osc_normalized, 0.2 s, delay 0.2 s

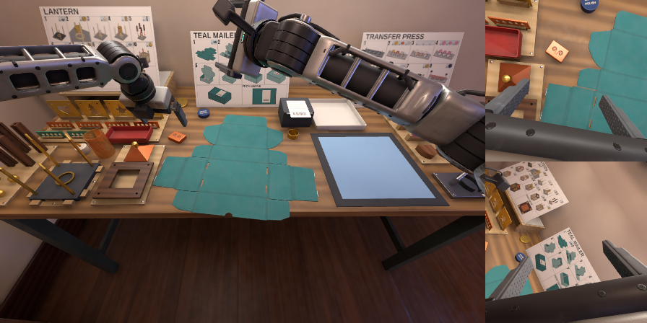R 608 62 1198, 83 54 -16, 35 -28 89, 110. L 584 259 985, 37 -3 -93, -6 -100 0, 110. Base. Head 3 48. Camera 119 4 1336, 67 3 -74, 5 -100 0

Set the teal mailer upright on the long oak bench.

[-0.005, -0.303, -0.289, 0.216, 0.415, -0.366, -1.00, 0.000, 0.000, 0.000, 0.000, 0.000, 0.000, -1.00, 0.000, 0.000, 0.000, 0.000, 0.000]
